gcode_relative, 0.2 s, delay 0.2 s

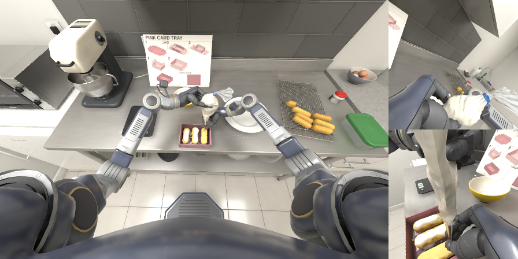R 480 -61 65, -45 46 -76, 71 71 0, 2, tips 15 38 125, 24 55 125, 6 55 125, -10 40 65, -21 39 59. L 490 -70 234, -36 -91 -19, -93 37 -4, 4, tips 14 -27 124, 23 -45 124, 7 -46 125, -10 -43 56, -22 -41 51. Base. Head 0 58. Camera 103 -1 639, 53 0 -85, 0 -100 0

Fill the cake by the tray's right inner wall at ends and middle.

T1 G91 G1 X0.0 Y0.0 Z0.0 A0.0 B0.0 C0.0 S0.8
T2 G91 G1 X0.0 Y0.0 Z0.0 A0.0 B0.0 C0.0 S0.2
